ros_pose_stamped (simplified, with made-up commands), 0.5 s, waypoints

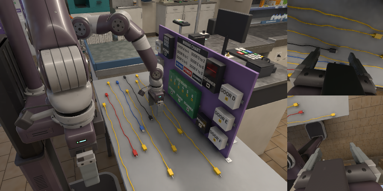R 89 -451 1189, 0 0 -100, 0 -100 0, 94. L 462 -18 921, 0 0 -100, 0 -100 0, 94. Base. Camera 107 -747 1537, 31 78 -55, 93 -37 0
right_pose: {position: {x: 0.0895, y: -0.4509, z: 1.1890}, orientation: {x: -1.000, y: 0.000, z: 0.000, w: 0.001}}
right_gripper: {position: 0.0940}
left_pose: {position: {x: 0.4615, y: -0.0178, z: 0.9211}, orientation: {x: -1.000, y: 0.000, z: 0.001, w: 0.001}}
left_gripper: {position: 0.0940}
base: {forward: 0.0000, left: 0.0000, turn_left: 0.000}

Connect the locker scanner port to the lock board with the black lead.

right_pose: {position: {x: 0.0895, y: -0.4504, z: 1.1591}, orientation: {x: -1.000, y: 0.000, z: 0.000, w: 0.001}}
left_pose: {position: {x: 0.4623, y: -0.0175, z: 0.8904}, orientation: {x: -1.000, y: 0.000, z: 0.001, w: 0.001}}
base: {forward: -0.0001, left: 0.0002, turn_left: 0.000}
